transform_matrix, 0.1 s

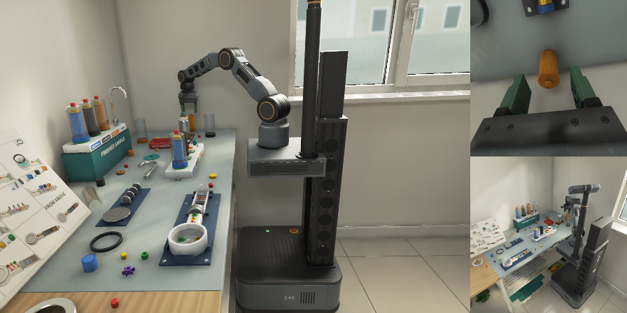R 508 -339 126, 0 1 -100, 100 3 0, 60. Base. Camera 166 1244 427, 5 -94 -35, -100 -4 -4
matrix: -0.025 1.000 0.003 0.508 1.000 0.025 0.006 -0.339 0.006 0.003 -1.000 0.126; gripper: 0.060
base: 0.000 0.000 0.000

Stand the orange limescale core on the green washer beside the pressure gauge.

matrix: -0.019 1.000 0.009 0.509 1.000 0.019 0.000 -0.346 0.000 0.009 -1.000 0.118
